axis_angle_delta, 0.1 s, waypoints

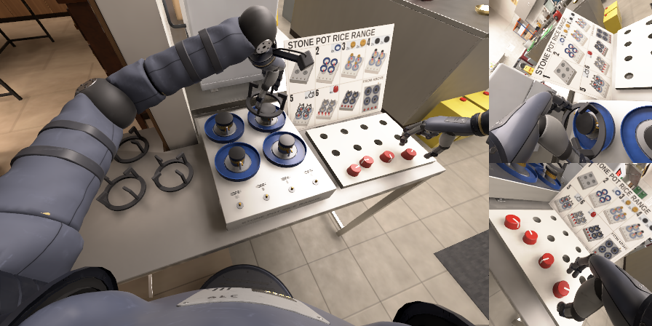R 560 -501 60, -1 0 -100, 73 68 0, 57, tips 15 11 124, 24 83 125, 7 82 126, -10 40 66, -21 39 59. L 622 -20 185, 5 10 -99, -90 44 0, 96, tips 16 16 121, 20 -94 128, 4 -114 124, -12 -99 121, -27 -99 105. Base. Camera 123 5 526, 58 5 -82, 9 -100 0

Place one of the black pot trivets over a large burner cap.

right position: -0.1 0.1 0.1; gripper: 5.7; thumb: 0.0 -0.1 0.0; index: 0.0 0.0 0.0; middle: 0.0 0.1 0.0; little: -0.1 0.0 0.0
left position: 1.0 -1.0 -3.4; rotation: -0.07 -1.00 0.01 0.8; gripper: 9.0; thumb: -0.2 -0.6 0.1; index: 0.0 0.0 0.0; middle: 0.1 1.9 0.3; ring: 0.0 -0.1 0.0; little: 0.0 0.0 0.0
base: 0.0 0.0 0.0
